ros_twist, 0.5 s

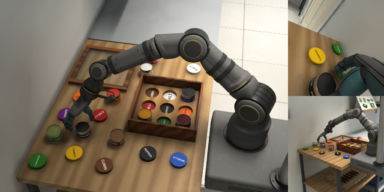R 622 64 883, 0 -1 -100, 71 71 -1, 68, tips 13 -1 105, 18 79 105, 3 80 105. Base. Camera 233 846 1887, 14 -68 -72, -98 -20 -1

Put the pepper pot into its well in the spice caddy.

twist: {linear: {x: 0.000, y: 0.001, z: -0.046}, angular: {x: 0.00, y: 0.00, z: 0.00}}
gripper: {position: 0.054}
thumb: {thumb_x: 0.000, thumb_y: 0.016, thumb_z: 0.001}
index: {index_x: 0.000, index_y: -0.021, index_z: 0.000}
middle: {middle_x: 0.000, middle_y: -0.017, middle_z: 0.000}
cmd_vel: {linear: {x: 0.000, y: 0.000}, angular: {z: 0.000}}
